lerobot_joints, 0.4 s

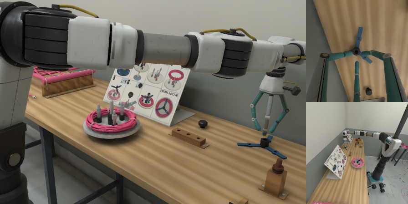R joints 83 51 -82 33 -94 86 36, 648 -562 64, -1 0 -100, -59 81 1, 34, tips 0 -24 198, 20 12 198, -20 11 198. Torso joints 339. Camera -394 -666 522, 83 44 -35, 48 -88 2
{"j1.pos": 83.4, "j2.pos": 50.9, "j3.pos": -81.8, "j4.pos": 33.2, "j5.pos": -94.1, "j6.pos": 85.8, "j7.pos": 36.1, "grip.pos": 19, "thumb_x.pos": 0.0, "thumb_y.pos": -23.7, "thumb_z.pos": 198.0, "index_x.pos": 20.3, "index_y.pos": 11.6, "index_z.pos": 197.6, "middle_x.pos": -20.0, "middle_y.pos": 11.4, "middle_z.pos": 197.7, "t1.pos": 339.2}

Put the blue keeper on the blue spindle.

{"j1.pos": 82.9, "j2.pos": 50.4, "j3.pos": -81.9, "j4.pos": 32.0, "j5.pos": -94.3, "j6.pos": 84.8, "j7.pos": 35.5, "grip.pos": 25, "thumb_x.pos": 0.0, "thumb_y.pos": -28.4, "thumb_z.pos": 200.0, "index_x.pos": 24.3, "index_y.pos": 13.9, "index_z.pos": 199.7, "middle_x.pos": -25.0, "middle_y.pos": 14.6, "middle_z.pos": 199.8, "t1.pos": 339.2}
